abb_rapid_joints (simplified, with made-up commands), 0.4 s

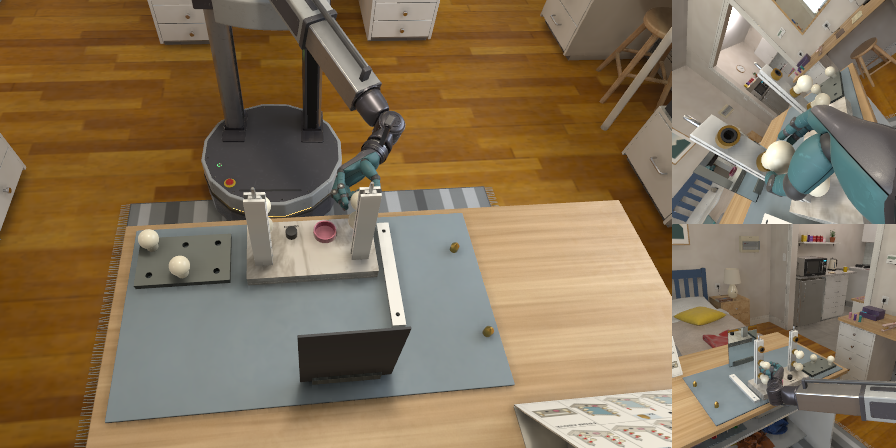R joints -32 75 205 89 61 15, 808 263 165, 99 13 -6, 12 -99 -8, 50, tips 15 15 122, 24 80 123, 6 80 123, -9 31 79, -18 32 70. Torso joints 638. Base. Camera 1414 148 973, -56 6 -83, 4 100 5
MoveAbsJ [-31.7,74.7,205.3,88.8,61.0,15.0], v10, fine, tool0;
g_MoveTo 49.8;
Set_thumb [15.2,15.1,121.8];
Set_index [23.9,79.7,123.0];
Set_middle [5.8,80.0,123.1];
Set_ring [-8.9,31.2,78.5];
Set_little [-17.7,31.8,69.6];
Set_torso [637.7];
Set_base [0.0,0.0,0.0];

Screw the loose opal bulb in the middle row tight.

MoveAbsJ [-31.7,74.6,204.9,88.6,60.8,15.1], v10, fine, tool0;
g_MoveTo 41.2;
Set_thumb [15.2,19.1,121.8];
Set_index [23.9,74.7,123.0];
Set_middle [5.8,74.8,123.1];
Set_ring [-9.0,31.2,77.3];
Set_little [-17.5,32.1,70.3];
Set_base [0.0,-0.1,0.0];
